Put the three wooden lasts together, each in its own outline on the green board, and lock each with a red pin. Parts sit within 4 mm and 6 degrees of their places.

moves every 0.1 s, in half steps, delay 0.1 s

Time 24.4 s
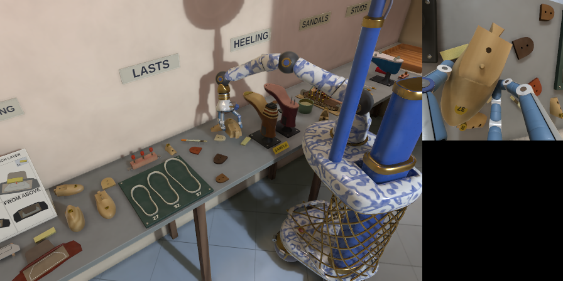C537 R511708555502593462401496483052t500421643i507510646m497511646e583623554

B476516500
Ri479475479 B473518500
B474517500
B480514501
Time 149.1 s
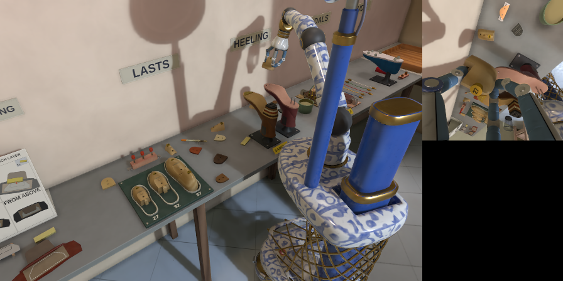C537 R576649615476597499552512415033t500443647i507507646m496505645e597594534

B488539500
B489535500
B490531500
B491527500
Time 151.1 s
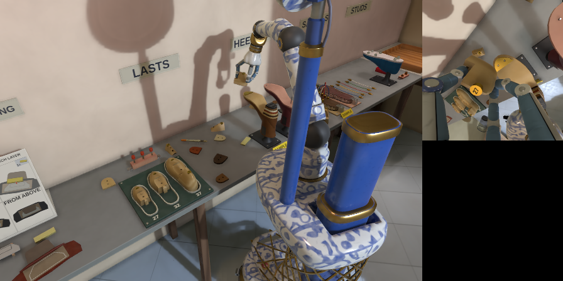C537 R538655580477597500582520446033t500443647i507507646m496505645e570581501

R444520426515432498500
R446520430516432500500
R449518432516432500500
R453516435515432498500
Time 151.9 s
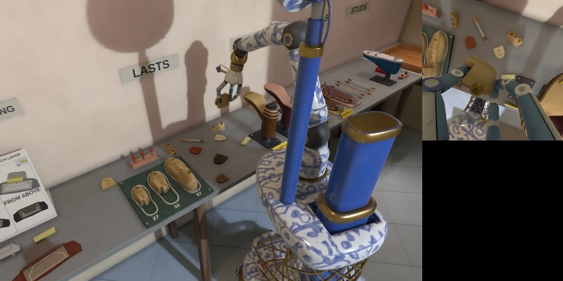C537 R513664548479598501583517553033t500443647i507507646m496505645e570574484

R458516443513432499500
R458516443513432499500
R458514443515434498500
R459514445515432498500
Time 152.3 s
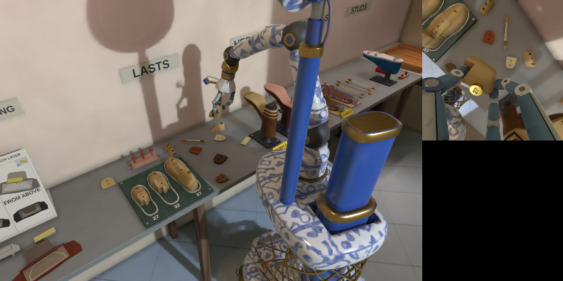C537 R505667537480598502551509585032t500443647i507507646m496505645e569573482

R459514445513432499500
R458514448513432499500
R460514447512434497500
R461514449512436497500
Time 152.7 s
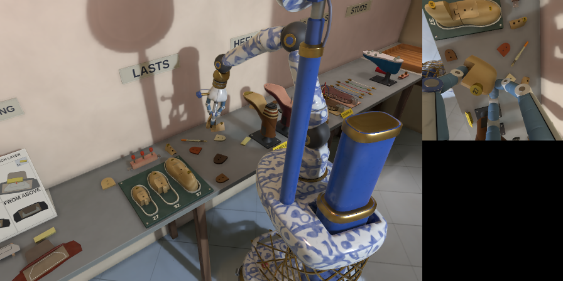C537 R496671525480598503502498600032t500443647i507507646m496505645e567573480

R466514453511442498500
R470510460509448499500
R474508467509456499500
R480506473506466499500
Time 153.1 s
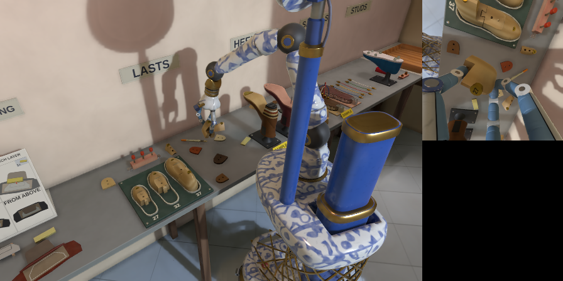C537 R488674515481598503458489590032t500443647i507507646m496505645e564574480

R489504485502480499500
hold
R500498500500500500500
hold
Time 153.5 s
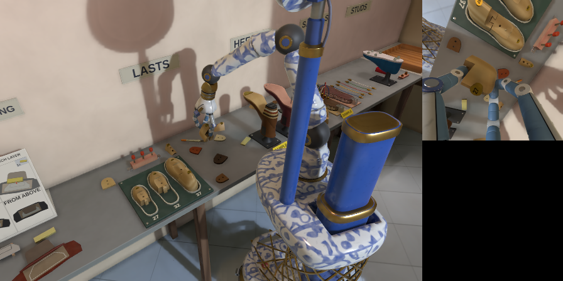C537 R485675511481598502443487581032t500443647i507507646m496505645e562575481

hold
R495502491503488501500
R486506480504474500500
R479508471508464498500
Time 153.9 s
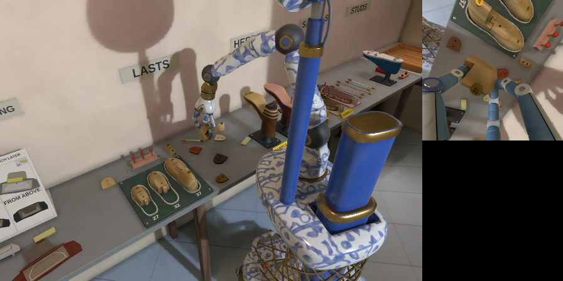C537 R485675510481598503441486579032t500443647i507507646m496505645e562575481

R473508465510456497500
R468512456511446498500
R463514452511438498500
R460514447512434497500
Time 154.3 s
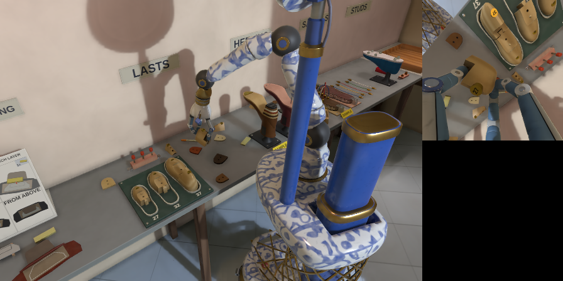C537 R479678503482598504418483554032t500443647i507507646m496505645e558576481

R459514445514432496500
R459516445514430496500
R458516443512430497500
R458516443511432496500
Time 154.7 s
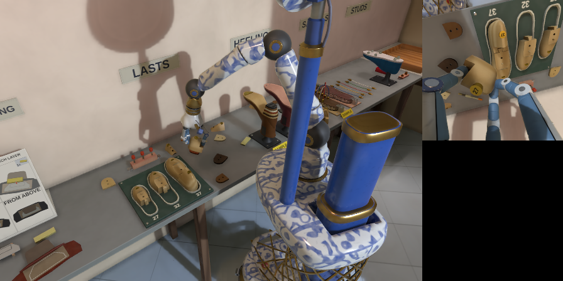C537 R470681491482598504402482504032t500443647i507507646m496505645e551580482

R457516442511432496500
R454516441512430497500
R454516441512430497500
R456516440511432496500
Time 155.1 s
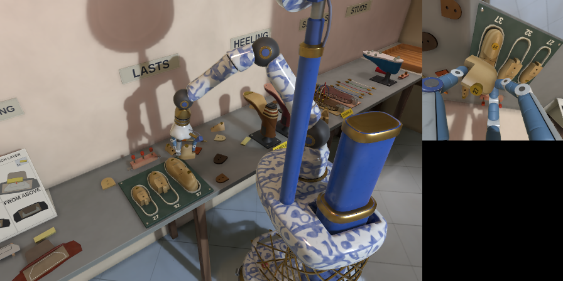C537 R459685477483599505416488446032t500443647i507507646m496505645e539587483

R454518436511432496500
R451518436512432497500
R450520434512430497500
R448520431511430496500
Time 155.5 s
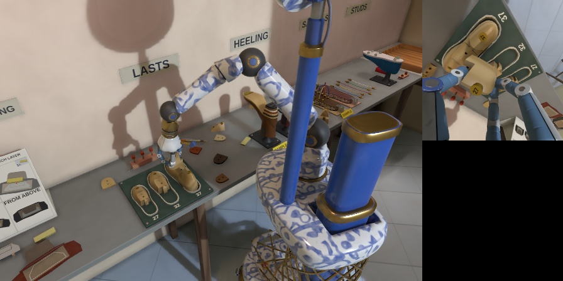C537 R450689465484599505449496414032t500443647i507507646m496505645e531594481

R447520429511430496500
R444522424511432496500
R441524421510432497500
R442526423510436497500
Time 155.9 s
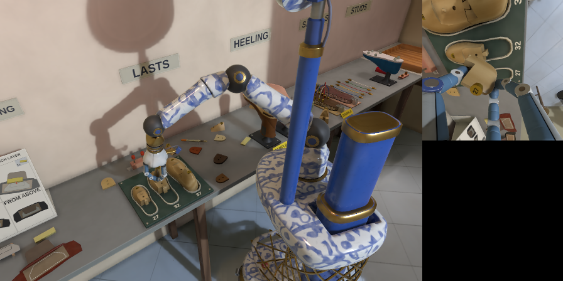C537 R438693450486599506500506400032t500443647i507507646m496505645e518607475

R445528428509444499500
R452530438507454500500
R462532450506464499500
R475532466504474500500
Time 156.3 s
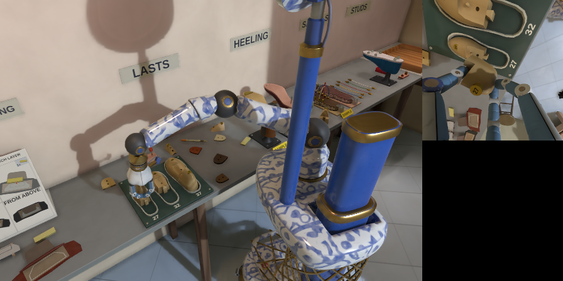C537 R426700434486599506542511410032t500443647i507507646m496505645e508624462

R486528480503482501500
R493516492
hold
hold
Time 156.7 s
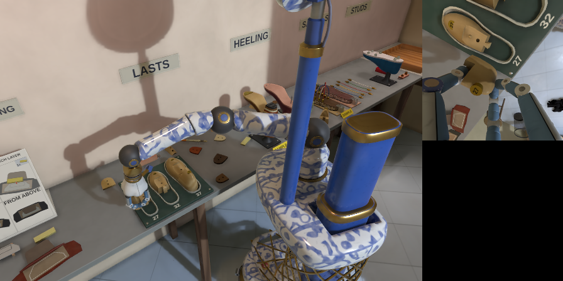C537 R422706429486599506554513417032t500443647i507507646m496505645e505633455

hold
hold
hold
R500496500
hold
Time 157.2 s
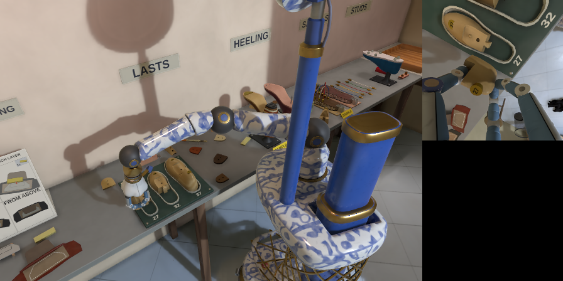C537 R422706429486599506554513417032t500443647i507507646m496505645e505632455

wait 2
R501498502
R506500503
R510500506
R512500505
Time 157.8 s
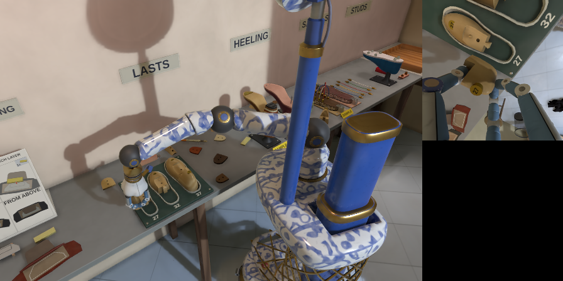C537 R422706429486599506554513417032t500443647i507507646m496505645e505631456

R512500505
R510500506
R510500506
R511500503502498499500
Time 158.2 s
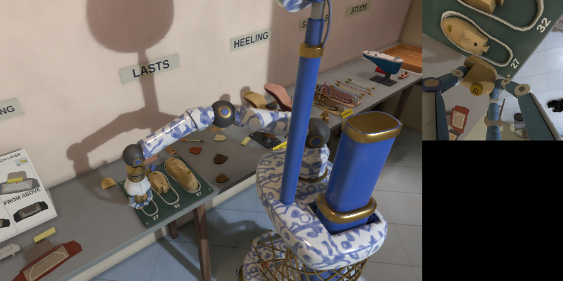C537 R425706431486599506554513417032t500443647i507507646m496505645e507628460

R511500503
R509500504
R510502506
R510502506
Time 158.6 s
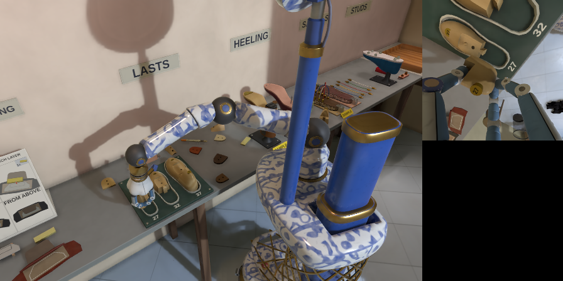C537 R427706431486599507555514417032t500443647i507507646m496505645e507626461

R510502506
R511500503
R509500504
R510502506e501498513
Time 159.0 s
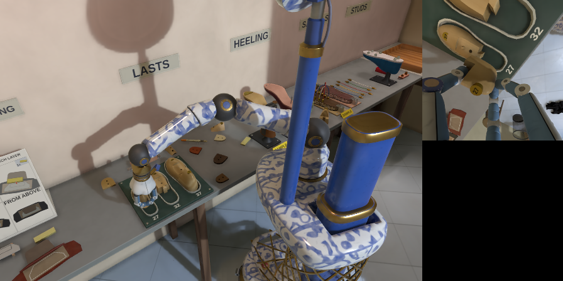C537 R429707432486599507555514417032t500443647i507507646m496505645e508624463

R510504506
R511504503
R509504504
R509504504
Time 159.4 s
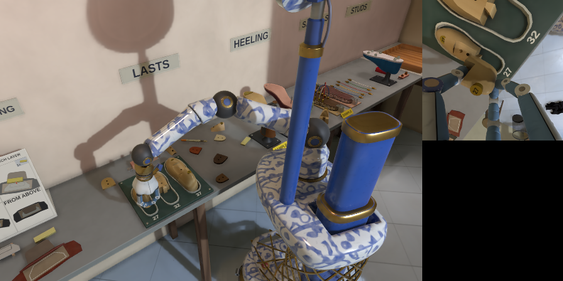C537 R431708433486599507555514417032t500443647i507507646m496505645e509623465

R506504503
R505506501
R505508501
R503510501
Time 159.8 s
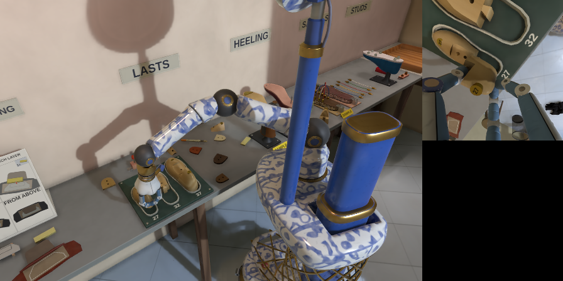C537 R432710434486599507555514417032t500443647i507507646m496505645e509622466

R500510500
R500510500
R500508500499500498500
R500508500498500497500
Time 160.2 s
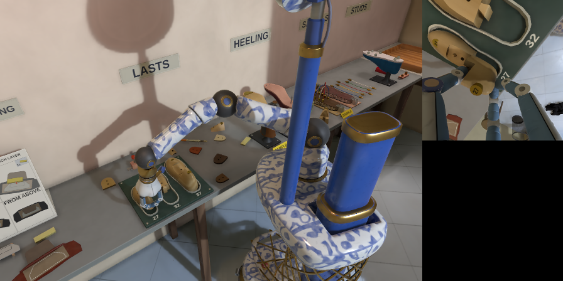C537 R432712434486599507555514417032t500443647i507507646m496505645e509623466

R500508500496500498500
R501508502495500499500
R499510503495500496500
R499512503495500496500
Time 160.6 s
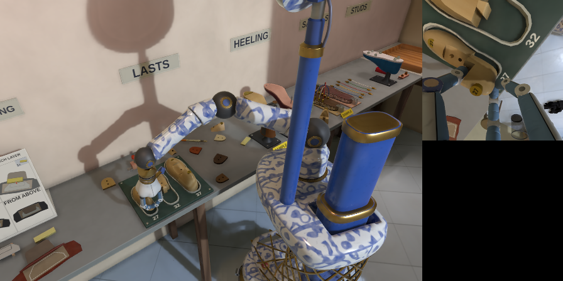C537 R433713434488599505555511417032t500443646i507507646m496505645e508625467

R499514503496500498500
R499518503
R499520503
R499522503
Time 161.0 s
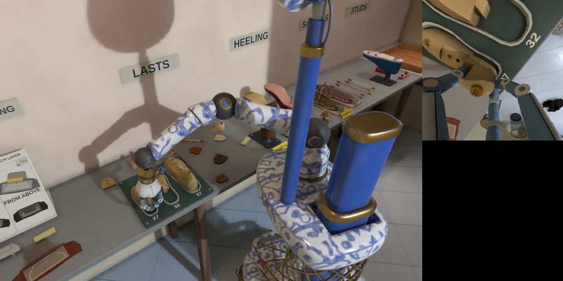C537 R432715434489599503555509417032t500444646i507507646m496505645e508626467

R501522502
R501522502
R501522502
R501522502
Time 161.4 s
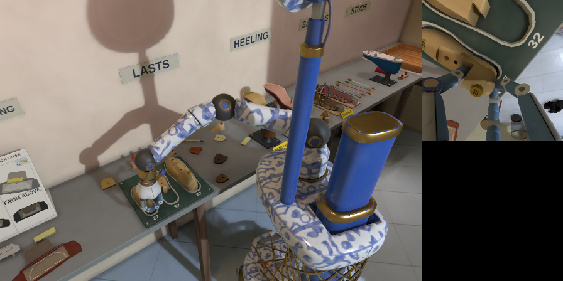C537 R432717434488599504555510417031t500444646i507507646m497504645e507627467

R501522502
R503524501
R501524502
R501524502
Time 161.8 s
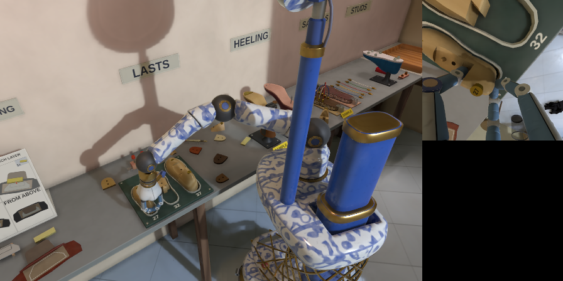C537 R432718434487599505555511417031t500443646i507506646m497504645e507628467

Ri472482476
hold
hold
Rt500527496
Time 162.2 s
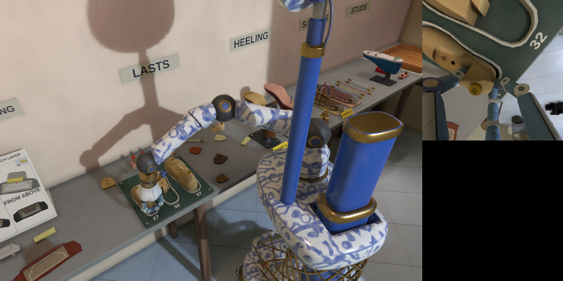C537 R432719434487599505555512417028t500447645i506505645m496503645e507628466

hold
R502526503492500493500
R502528503491500492500
Rt500527497
R502530503490500490500
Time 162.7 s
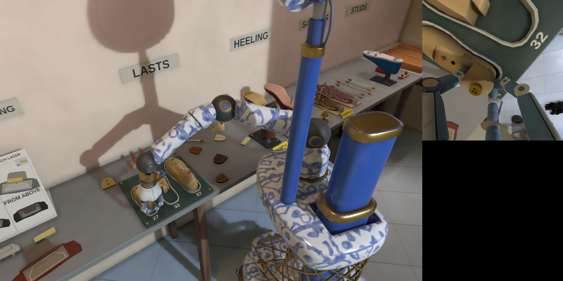C537 R432719434487599505555511417028t500448645i506505645m496503645e507628466

hold
R502532503
hold
hold
hold
R502534503
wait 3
